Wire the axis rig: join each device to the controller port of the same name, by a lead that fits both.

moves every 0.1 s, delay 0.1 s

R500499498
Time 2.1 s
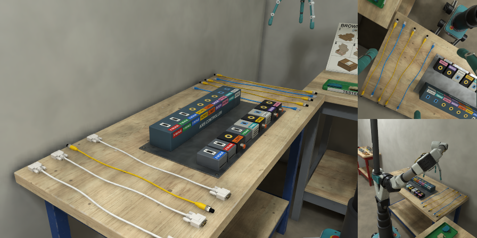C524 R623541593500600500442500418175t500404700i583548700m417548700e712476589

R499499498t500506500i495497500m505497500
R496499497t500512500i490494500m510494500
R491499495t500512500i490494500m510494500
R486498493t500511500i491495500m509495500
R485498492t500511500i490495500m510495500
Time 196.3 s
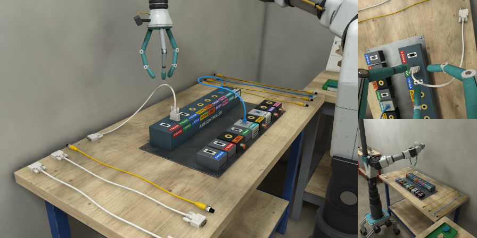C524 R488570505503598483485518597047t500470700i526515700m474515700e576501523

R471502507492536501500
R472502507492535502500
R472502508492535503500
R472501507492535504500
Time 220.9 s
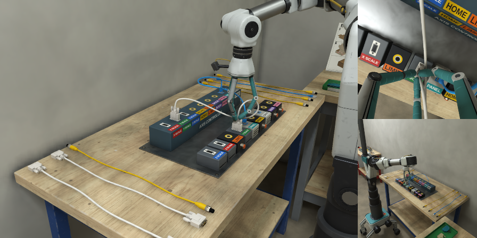C524 R552604497500600501563500578006t500491699i508505697m492505697e626507538

Ri500500503m501500503
Rm501500504
hold
Ri500500503
Ri500500503m500500504
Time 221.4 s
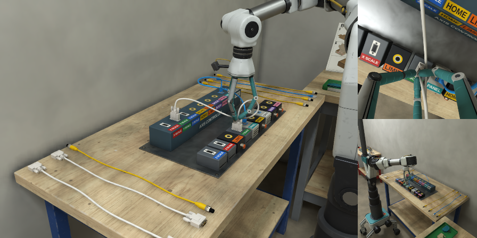C524 R552604497500600501563499578006t500491699i509505698m492505698e626507538

R500514500t500496500i503502504m496502504
R500511500t500490500i510506503m489506504
R500508499t500488500i515509503m484508504
R500505499i517509503m482509504
R501502499i519509504m480509505
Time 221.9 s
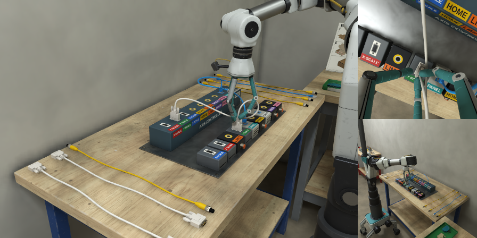C524 R552604497500600501563499578014t500481699i509507698m492506698e626507538

R502501499i518508504m480509504
Ri513506503m481508504
R503501499i496498499m483508504
R502499499i492496498m492504502
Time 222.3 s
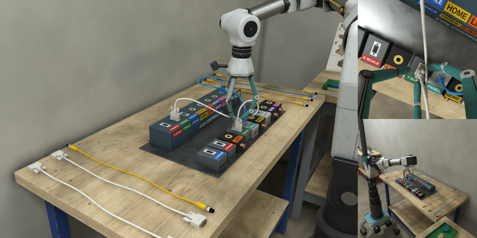C524 R552604497500600500563500578040t500478699i528516702m478512700e626507538

R501490499i492496498m508497498
R500485499m511495497
R500483499m509496498
R501484499e506495498
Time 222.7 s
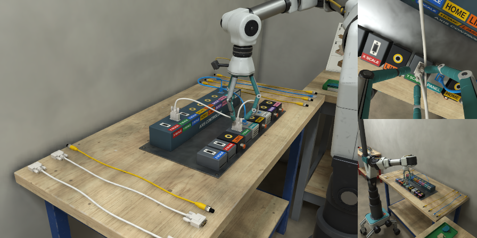C524 R552603497500600500563500578035t500478699i520512700m477513700e627507538

Re507495499
R500493499
hold
hold
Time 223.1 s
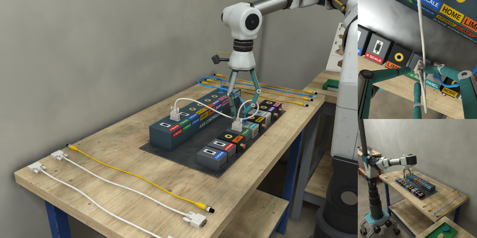C524 R552599497500600500563500578032t500478699i520511699m480512700e628505537

hold
hold
Rt500494500i505503500m495503500
Rt500489500i510506500m490505500
R500498498t500485500i513508500m487507500
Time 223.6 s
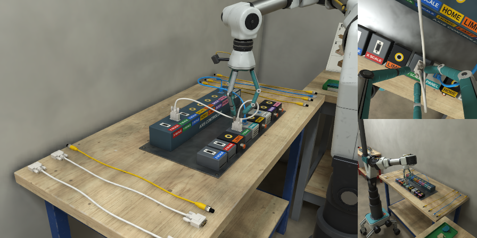C524 R552599497500600500563500578033t500477699i520511699m480512700e628504537

Rt500484500i514508500m486508500
Rt500488500i511506500m489507500
hold
hold
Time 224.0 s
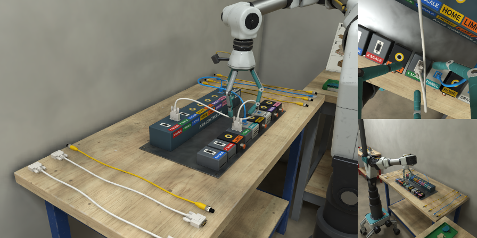C524 R552599497500600500563500578074t500456699i537522700m463522700e628504537

Rt500499500
R500497499
R500494499
R500486499
R500477498
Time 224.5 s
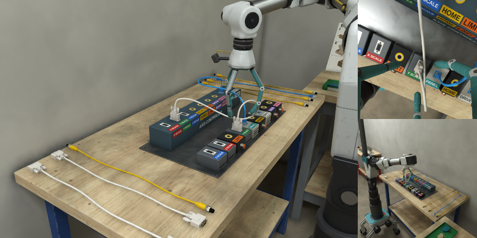C524 R552598497500600500563500578079t500454699i540523700m460523700e628504537

R500469498
R500466498
R500465498499500501500
R501466499
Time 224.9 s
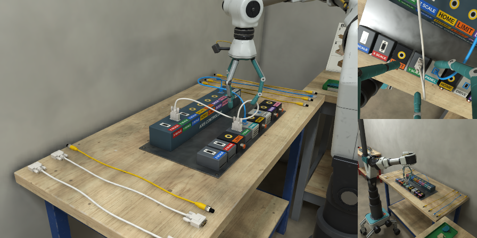C524 R552589497500600500563500578079t500454699i540523700m460523700e630502537

R501466499e512492497
R501466499e511491497
R500466499499500500500e510491497
R500466498499500501500
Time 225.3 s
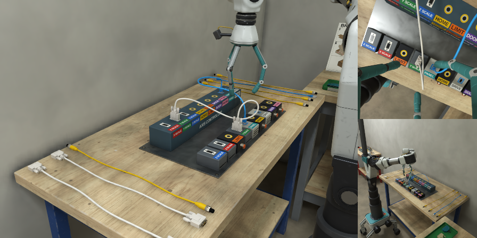C524 R552579498499600499563501578079t500454699i540523700m460523700e633499536

R500466498
R501466498499500501500
R500462498
R500455499
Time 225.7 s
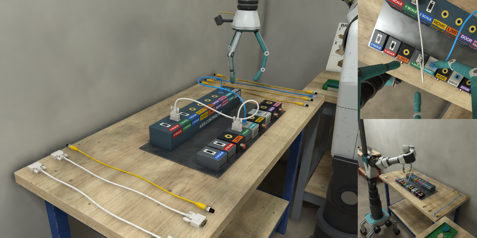C524 R552568497498600498563503578079t500454699i540523700m460523700e635497535

R500452498e505486495
R500454498e504485494
R500464498
hold
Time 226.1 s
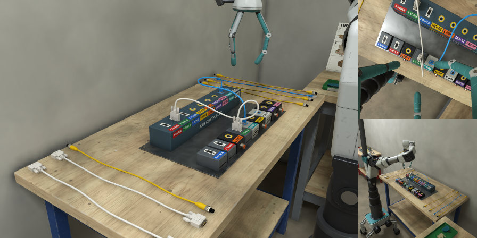C524 R552554497497600498563503578079t500454699i540523700m460523700e635492533

R501489498
hold
hold
hold
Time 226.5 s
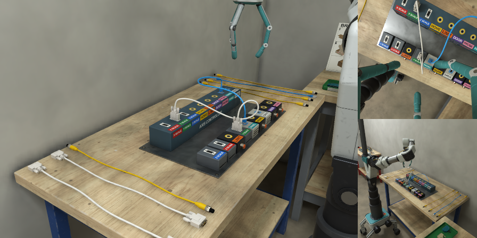C524 R552551497498600498563503578079t500454699i540523700m460523700e635490532

hold
R495499491498497501500t500506500i495497500m505497500
R489499482497494502500t500511500i490494500m510494500
R479499465494487504500t500512500i490494500m510494500
R470499451491482506500t500512500i489494500m511494500e473496500
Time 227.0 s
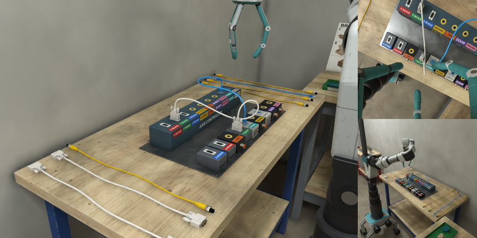C524 R551551495497600496560506580063t500462700i533519700m467519700e634490532

R462499439488477507500t500512500i489494500m511493500e464496500
R459499433487474507500t500512500i489494500m511493500e457496499
R457499431486473506500t500505499i494496498m506496498e449500498
R455499431485473505500t500518495i478487492m522487492e444503496
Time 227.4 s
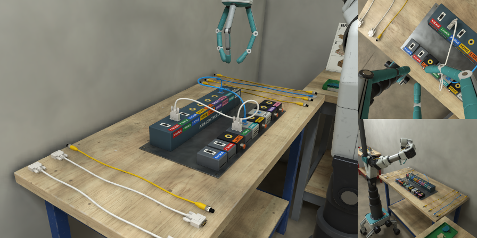C524 R539551476493598483538519591032t500478699i519511700m481511700e623488532

R455499430484473504500t500501500i499499500m502499500e439508494
R454500431484473503500t500511497i487493496m513492496e435512491
R454501431484473502500t500494503i509505504m491505504e430517487
R455506433484473501500e429523484
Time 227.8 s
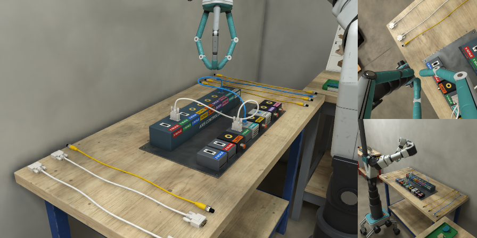C524 R525550454497594466510534593005t500489697i507504696m494503696e603488529

R459518440483473500500e431533483
R464534449483473499500
R471552461484474498500m499501500
R476566469484474497500
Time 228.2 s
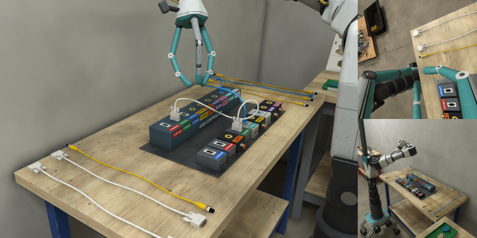C524 R513556435511586451484550585024t500482700i516509699m484509700e580496523

R479575474485474496500e448567478
R480579475486473495500
R481581475487473493500
R482580474487474493500
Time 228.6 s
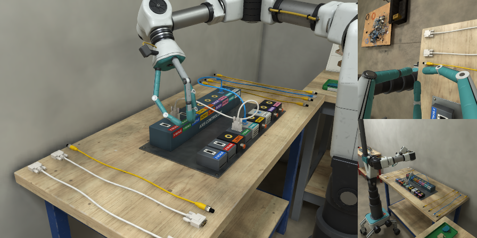C524 R507578427531577443464564568025t500482700i516509699m484509699e562516517

R486577476488475492500
R491573479489477492500e460558441
R498566483491479492500
R503559487493481493500
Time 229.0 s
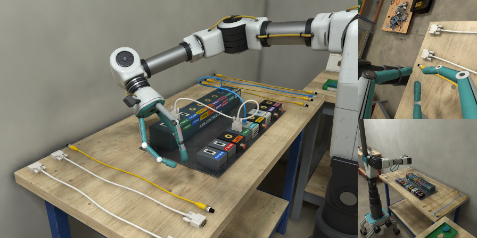C524 R504599420550566444456575550025t500482700i516509699m484509699e547537500

R505547490495485495500
R505534493497489496500
R504520495498493498500
hold
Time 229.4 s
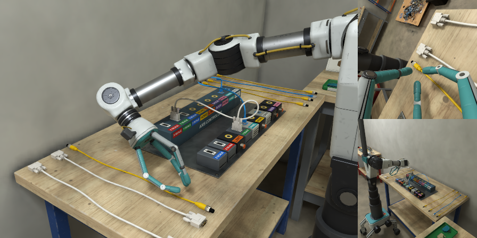C524 R506616417565558451454582535025t500482700i516509699m484509699e540549485

hold
hold
hold
hold
R505500495
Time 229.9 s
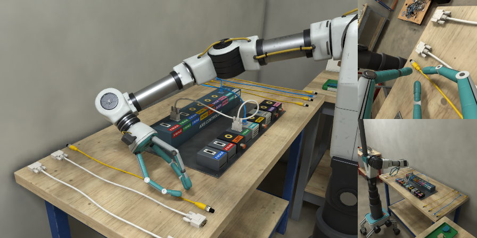C524 R506618417566557452453582533025t500482700i516509699m484509699e540551483

R511502492
R519503486
R525505483
R526508482
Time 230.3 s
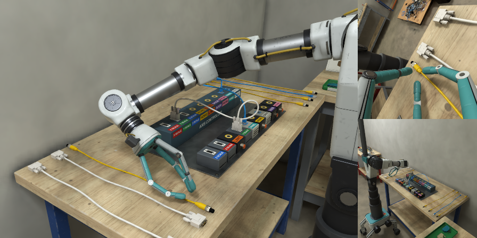C524 R510619415566558452453582534025t500482700i516509699m484509699e540552484

R523512483
R517514487
R511514491
R506511495
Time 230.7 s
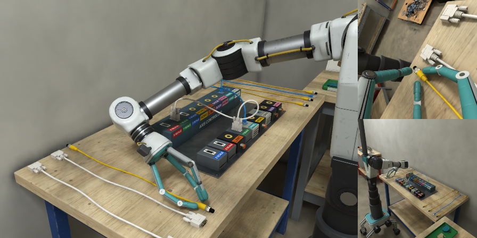C524 R516622410566558452453582534025t500482700i516509699m484509699e543554488

R503509497
hold
hold
Ri500503501m500503501
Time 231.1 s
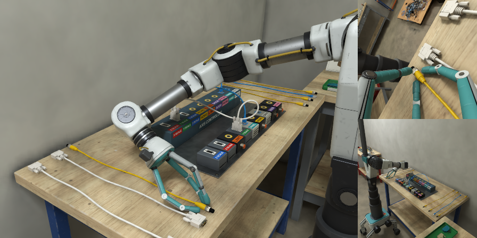C524 R517625410566557452453582534023t500482700i516507699m484507699e544556488

Ri500504501m500504501
Rm500505501
Ri500505501
Ri486495499m515495499
Ri485496499m515496499
Ri490498500m510498500
Ri491502499m509503499
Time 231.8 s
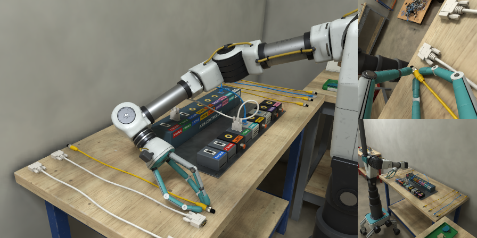C524 R517625410566557452453582534015t500482700i512503700m488503700e544556487

Ri491503499
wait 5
R501495498501499501500
R502488498502499502500e498488504
R502479498503500503500e498480509
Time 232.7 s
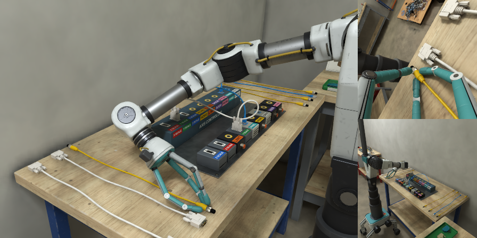C524 R517624410566558452453582534016t500482700i512505701m488505701e544556488

R501471498503500504500
R501471499503500504500
R501475498
R501483498
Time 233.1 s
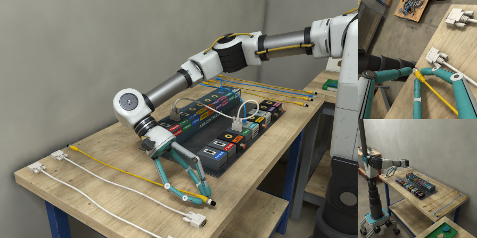C524 R518617410564562454450578536017t500482700i512507702m488507701e543549491

hold
hold
hold
hold
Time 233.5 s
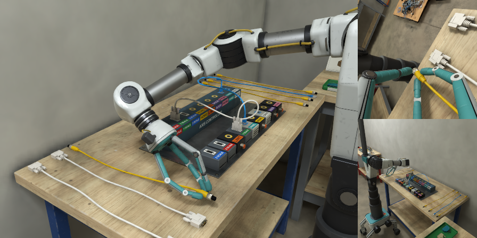C524 R518614409563563455449578536017t500482700i512507702m488507701e543547492

hold
R501499500 B500501500
R502499502 B500503500
R504499504 B500506500
R505499505 B500508499
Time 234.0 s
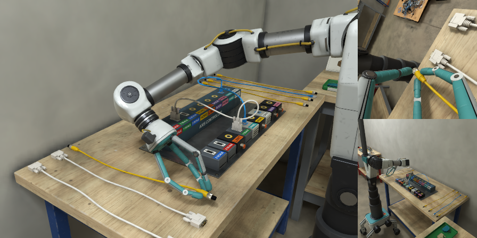C524 R518614410563563454449578536017t500482700i512507702m488507701e543547492

R506500506 B500510499
R508500508 B500511500
R510500511 B501513500
R511499513 B501514499
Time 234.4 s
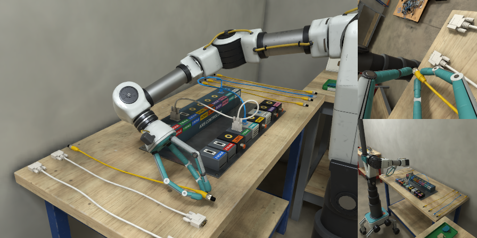C524 R517614409563563454449578536017t500482700i512507702m488507701e543546491

R512499515 B500515499
R513499515 B500515499
R514499516 B500516499
R513499517 B500517499
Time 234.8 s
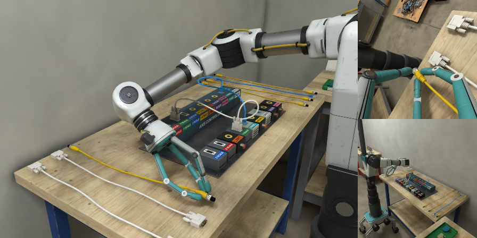C524 R517614409563563454449578537017t500482700i512507702m488507701e542546491

R513499517e512495516 B500517500
R513499515501499500500 B501516500
R512499514 B501515499
R511499514 B500513499
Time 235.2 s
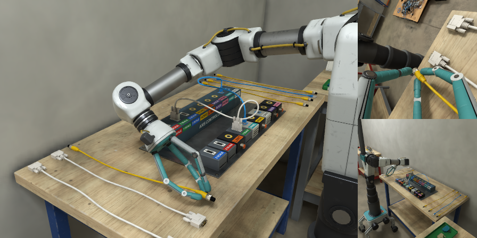C524 R517614409563563455449578537017t500482700i512507702m488507701e542545491

R511499513 B500512499
R510499512 B500511500
R509499510 B500509500
R506499507 B500507500
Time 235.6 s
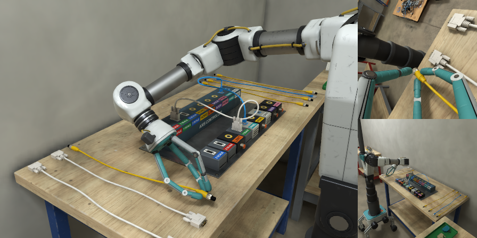C524 R517614409563563455449578537017t500482700i512507702m488507701e543544491

R505499505 B500505500
B500503500
R502499501
hold
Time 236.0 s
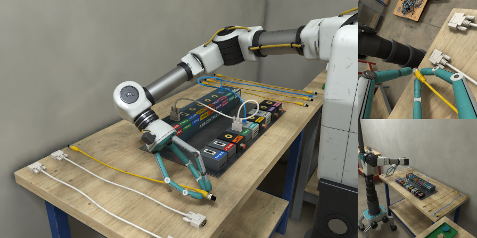C524 R518614410563563455449578537017t500482700i512507702m488507701e543544491

hold
hold
hold
R500490499501500501500
R500478499502501503500
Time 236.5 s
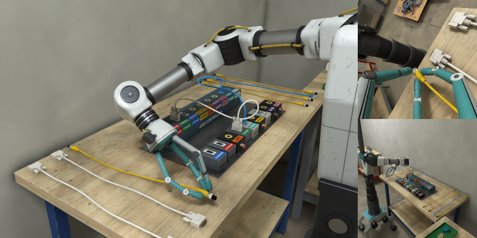C524 R518614410563563455449578537017t500482700i512507702m488507701e543544491

R500457499504502506500
R500440500506502508500e508457514
R499426500507503510500e509446514
R499419499508503510500e512440513
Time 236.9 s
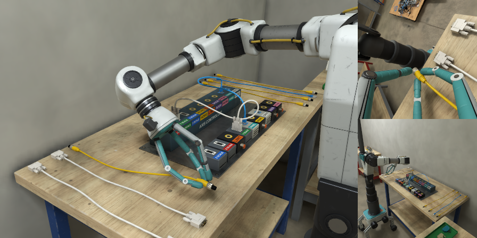C524 R518604410559567456446574540017t500482700i512507702m488507701e545537494

R499416499508503511500e512439509
R499415499509503511500e512440506
R499416500509503511500e514441503
R497420502509503510500e513444499
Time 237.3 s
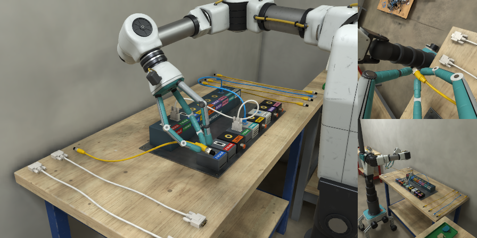C524 R516583411551576460440565547017t500482700i512507702m488507701e548518497

R489431510508503510500e512452497
R478446520508503509500e510461496
R464466533508503509500e506472495
R453482543508503509500
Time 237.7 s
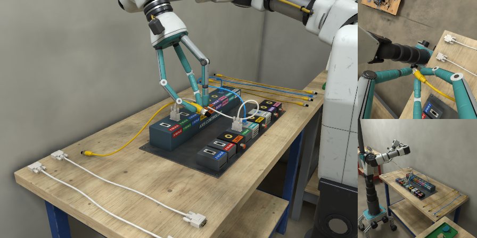C524 R513558414539586467434551556017t500482700i512507702m488507701e552501496

R447492550508503509500
R444497552509503509500
R443498554509503509500e492492490
R443498554509503510500
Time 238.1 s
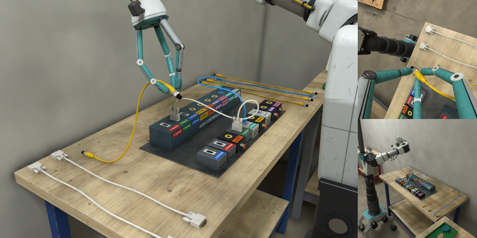C524 R497554429529592473432540562017t500482700i512507702m488507701e552497494

R443498554509503510500
R443499554509502510500
R443499554510502509500
R443499553510503509500
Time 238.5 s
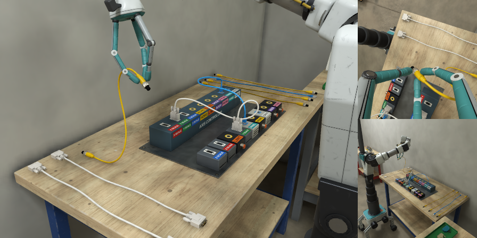C524 R478554447519596480431528567017t500482700i512507702m488507701e548495490

R443499553510503509500
R445499553510503510500
R452501554509503509500
R463503552508502508500
